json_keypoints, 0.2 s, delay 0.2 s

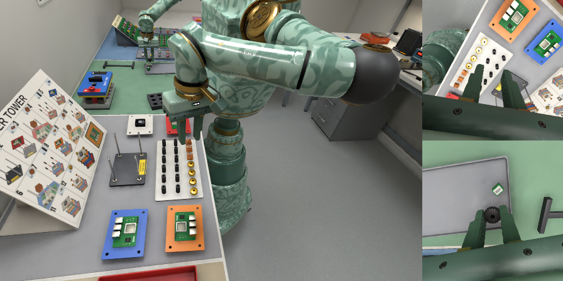R 283 -566 926, 0 0 -100, 100 2 0, 22. L 292 391 1125, 0 -1 -100, 98 19 0, 28. Base. Camera 407 806 1488, -29 -70 -65, -95 31 9
{"right": {"points": [282.9, -565.3, 1046.0, 261.4, -566.2, 926.1, 303.6, -565.5, 925.9]}, "left": {"points": [292.3, 391.9, 1244.6, 315.6, 395.8, 1124.5, 268.7, 386.6, 1124.6]}, "base": [0.0, 0.0, 0.000]}

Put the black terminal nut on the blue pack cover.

{"right": {"points": [364.0, -508.1, 1065.4, 347.0, -513.0, 945.5, 379.6, -503.0, 945.4]}, "left": {"points": [292.3, 392.1, 1244.6, 315.6, 395.9, 1124.6, 268.7, 386.7, 1124.7]}, "base": [0.1, -0.1, 0.000]}
